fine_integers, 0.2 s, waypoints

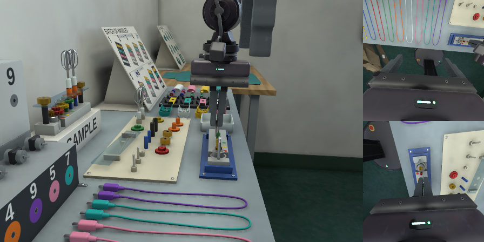R 396 -105 895, 0 0 -100, 100 -1 0, 2. L 366 131 1064, 0 0 -100, 0 -100 0, 110. Base. Camera 416 529 1082, 8 -95 -29, -100 -9 2
39568,-10455,89541,22283,22108,49,235,36570,13095,106359,-31413,-2,32,11000,0,0,0

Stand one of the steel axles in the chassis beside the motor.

38874,-10456,88974,22298,22126,6,0,36622,13105,106335,-31401,-1,50,11000,-8,-10,3
